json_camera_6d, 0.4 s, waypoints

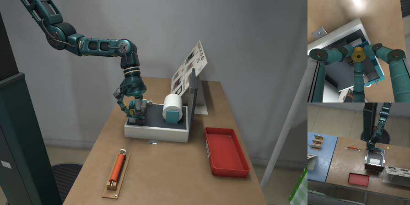R -86 34 861, -8 82 57, -46 -54 71, 20, tips 0 -19 151, 16 9 152, -16 9 151. Base. Camera 1353, 2 -87 -50
{"arm": {"position": [-0.086, 0.034, 0.861], "rotation": [-0.882, 0.205, -0.424, -0.464, -0.536, 0.705], "gripper": 0.020, "thumb": [0.000, -0.019, 0.151], "index": [0.016, 0.009, 0.152], "middle": [-0.016, 0.009, 0.151]}, "base": [0.000, 0.000, 0.000]}

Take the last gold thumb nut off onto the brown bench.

{"arm": {"position": [-0.085, 0.025, 0.856], "rotation": [-0.726, 0.322, -0.607, -0.681, -0.459, 0.571], "gripper": 0.005, "thumb": [0.000, -0.011, 0.148], "index": [0.006, 0.003, 0.147], "middle": [-0.007, 0.003, 0.147]}, "base": [0.000, 0.000, 0.000]}
